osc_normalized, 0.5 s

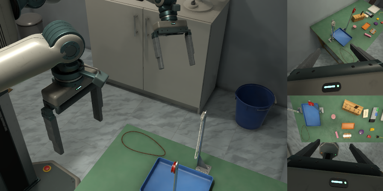R 634 -80 474, 0 0 -100, 0 -100 0, 128. L 586 475 348, 52 -43 -73, -47 -86 18, 128. Camera 1110 -456 1083, -45 62 -64, 81 59 0

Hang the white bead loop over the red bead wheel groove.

[0.000, 0.001, 0.000, 0.000, 0.000, 0.000, -1.00, 0.145, -0.199, -0.024, -0.013, -0.159, -0.115, -1.00]
